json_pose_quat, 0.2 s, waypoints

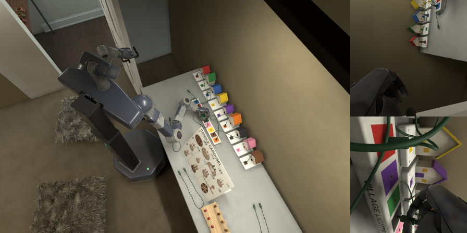R 430 -475 44, -35 -69 -63, 89 -46 1, 1, tips 18 35 106, 18 57 108, 6 45 64, -10 43 56, -21 42 51. L 419 220 354, 55 32 -77, -50 86 0, 12, tips 18 -28 106, 18 -65 107, 7 -44 75, -10 -41 66, -21 -39 59. Base. Camera -297 -732 1607, 35 28 -89, 56 -82 -3
{"right": {"position": [0.430, -0.475, 0.044], "rotation": [0.227, 0.773, 0.468, -0.364], "gripper": 0.001, "thumb": [0.018, 0.035, 0.106], "index": [0.018, 0.057, 0.108], "middle": [0.006, 0.045, 0.064], "ring": [-0.010, 0.043, 0.056], "little": [-0.021, 0.042, 0.051]}, "left": {"position": [0.419, 0.220, 0.354], "rotation": [0.330, -0.245, 0.907, 0.089], "gripper": 0.012, "thumb": [0.018, -0.028, 0.106], "index": [0.018, -0.065, 0.107], "middle": [0.007, -0.044, 0.075], "ring": [-0.010, -0.041, 0.066], "little": [-0.021, -0.039, 0.059]}, "base": [0.000, 0.000, 0.000]}

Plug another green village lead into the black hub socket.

{"right": {"position": [0.431, -0.472, 0.042], "rotation": [0.210, 0.793, 0.475, -0.317], "gripper": 0.000, "thumb": [0.019, 0.043, 0.103], "index": [0.020, 0.050, 0.104], "middle": [0.006, 0.045, 0.063]}, "left": {"thumb": [0.018, -0.027, 0.106], "middle": [0.007, -0.044, 0.074], "ring": [-0.011, -0.040, 0.066], "little": [-0.022, -0.039, 0.060]}}
